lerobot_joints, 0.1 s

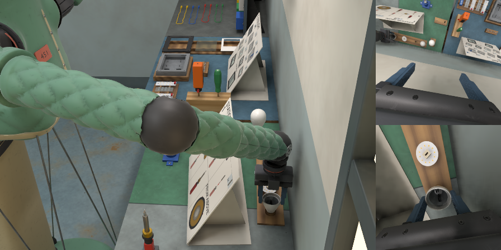R joints 91 26 -125 85 -87 55 -29, 833 -118 64, 0 -1 -100, 100 -4 0, 57. L joints 123 50 -107 89 110 -98 38, 822 362 639, 0 0 -100, 0 100 0, 110. Torso joints 809. Camera 718 -1155 1037, -11 82 -56, 99 10 -4
{"right_j1.pos": 90.5, "right_j2.pos": 25.6, "right_j3.pos": -125.0, "right_j4.pos": 85.0, "right_j5.pos": -86.8, "right_j6.pos": 55.3, "right_j7.pos": -29.4, "right_grip.pos": 52, "left_j1.pos": 122.5, "left_j2.pos": 49.7, "left_j3.pos": -107.4, "left_j4.pos": 89.1, "left_j5.pos": 110.0, "left_j6.pos": -97.9, "left_j7.pos": 37.6, "left_grip.pos": 100, "t1.pos": 809.1}

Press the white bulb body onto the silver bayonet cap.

{"right_j1.pos": 90.9, "right_j2.pos": 25.8, "right_j3.pos": -124.9, "right_j4.pos": 85.4, "right_j5.pos": -86.8, "right_j6.pos": 55.5, "right_j7.pos": -29.3, "right_grip.pos": 43, "left_j1.pos": 122.5, "left_j2.pos": 49.7, "left_j3.pos": -107.5, "left_j4.pos": 89.1, "left_j5.pos": 110.0, "left_j6.pos": -97.9, "left_j7.pos": 37.6, "left_grip.pos": 100, "t1.pos": 809.1}
